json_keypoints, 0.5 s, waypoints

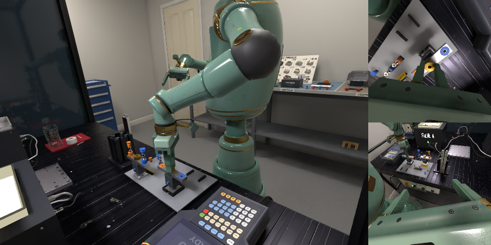R 321 -109 295, 23 82 -53, 97 -19 13, 110. L 255 408 104, 0 0 -100, 8 100 0, 23. Base. Camera 109 954 450, 15 -93 -33, -99 -13 -8
{"right": {"points": [293.8, -206.9, 358.9, 257.9, -96.5, 287.1, 384.5, -121.1, 303.7]}, "left": {"points": [254.8, 407.8, 224.0, 256.9, 429.4, 104.0, 253.5, 386.1, 104.0]}, "base": [0.0, 0.0, 0.000]}

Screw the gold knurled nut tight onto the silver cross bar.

{"right": {"points": [292.8, -207.4, 358.9, 256.9, -96.8, 287.3, 383.5, -121.5, 303.8]}, "left": {"points": [254.3, 407.7, 224.6, 264.3, 411.2, 104.7, 245.1, 405.8, 104.6]}}
